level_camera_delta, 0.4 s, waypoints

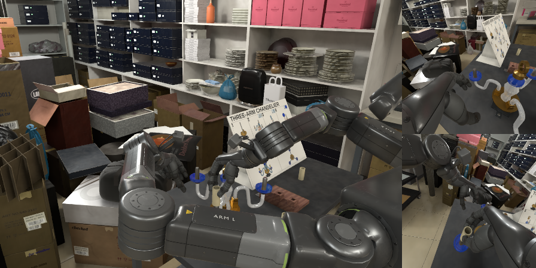R 52 448 730, -32 94 -14, -50 -4 86, 15, tips 15 32 124, 24 62 125, 6 62 125, -10 43 56, -22 42 51. L -51 493 851, 50 87 3, 7 0 -100, 65, tips 15 -7 125, 24 -87 126, 7 -86 126, -10 -40 66, -22 -39 60. Base. Camera 666, 0 36 93, 100 -1 0

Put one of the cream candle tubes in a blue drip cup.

R500522501500500500485t501511497i499494498m500495498r500500500l501499501 L500500500500500500501t500500500i500500500m500500500r500500500l500500500 B500500500
